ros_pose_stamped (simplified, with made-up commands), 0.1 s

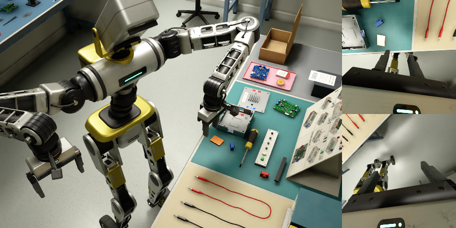R 310 -394 1199, 0 0 -100, 0 -100 0, 110. L 333 175 1008, 0 -1 -100, 12 -99 1, 48. Base. Camera 936 -515 2005, -54 45 -71, 65 76 -2
right_pose: {position: {x: 0.3098, y: -0.3941, z: 1.1989}, orientation: {x: -1.000, y: -0.001, z: 0.000, w: 0.001}}
right_gripper: {position: 0.1100}
left_pose: {position: {x: 0.3335, y: 0.1748, z: 1.0076}, orientation: {x: 0.998, y: 0.060, z: 0.000, w: 0.003}}
left_gripper: {position: 0.0480}
base: {forward: 0.0000, left: 0.0000, turn_left: 0.000}

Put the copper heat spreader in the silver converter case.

right_pose: {position: {x: 0.3098, y: -0.3941, z: 1.1989}, orientation: {x: -1.000, y: -0.001, z: 0.000, w: 0.000}}
left_pose: {position: {x: 0.3223, y: 0.2090, z: 0.9706}, orientation: {x: 0.997, y: 0.074, z: -0.002, w: -0.002}}
